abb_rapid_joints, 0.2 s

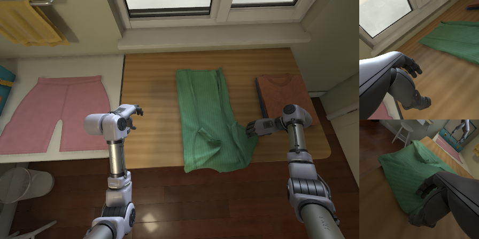R joints 18 30 65 64 -94 -102, 429 -416 28, 0 0 -100, -1 100 0, 49, tips 15 15 125, 23 79 126, 5 79 125, -14 79 122, -35 80 109. L joints 6 -3 110 15 -83 -12, 491 191 148, -5 -16 -99, -95 30 0, 59, tips 15 -10 124, 24 -84 126, 5 -84 125, -14 -84 122, -36 -84 110. Torso joints 600. Base. Camera 216 -2 847, 36 -1 -93, -4 -100 0
T_ROB_R: MoveAbsJ [18.1,29.7,65.0,64.3,-94.4,-102.5], vmax, fine, tool0;
T_ROB_R: g_MoveTo 48.7;
T_ROB_R: Set_thumb [14.8,15.1,124.6];
T_ROB_R: Set_index [23.4,78.8,125.6];
T_ROB_R: Set_middle [5.0,78.8,125.3];
T_ROB_R: Set_ring [-13.7,79.2,121.9];
T_ROB_R: Set_little [-34.9,79.7,109.5];
T_ROB_L: MoveAbsJ [6.4,-3.2,110.3,15.2,-83.3,-11.9], vmax, fine, tool0;
T_ROB_L: g_MoveTo 59.0;
T_ROB_L: Set_thumb [15.3,-9.7,124.4];
T_ROB_L: Set_index [23.8,-83.6,125.5];
T_ROB_L: Set_middle [5.0,-83.7,125.3];
T_ROB_L: Set_ring [-14.1,-83.9,121.6];
T_ROB_L: Set_little [-35.9,-84.2,109.5];
Set_torso [599.6];
Set_base [0.0,0.0,0.0];

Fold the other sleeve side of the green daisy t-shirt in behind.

T_ROB_R: MoveAbsJ [18.8,29.3,63.3,63.6,-94.6,-103.7], vmax, fine, tool0;
T_ROB_R: g_MoveTo 48.5;
T_ROB_R: Set_thumb [14.9,14.7,124.2];
T_ROB_R: Set_index [23.5,78.9,125.6];
T_ROB_R: Set_middle [5.0,79.0,125.3];
T_ROB_R: Set_ring [-13.8,79.6,121.9];
T_ROB_R: Set_little [-35.3,80.0,109.5];
T_ROB_L: MoveAbsJ [6.3,-3.2,110.3,15.2,-83.3,-11.9], vmax, fine, tool0;
T_ROB_L: g_MoveTo 59.2;
T_ROB_L: Set_thumb [15.4,-9.4,124.4];
T_ROB_L: Set_index [23.6,-83.2,125.6];
T_ROB_L: Set_middle [5.0,-83.8,125.3];
T_ROB_L: Set_ring [-14.0,-83.7,121.6];
T_ROB_L: Set_little [-35.6,-84.0,109.5];
Set_base [0.0,-0.1,0.0];
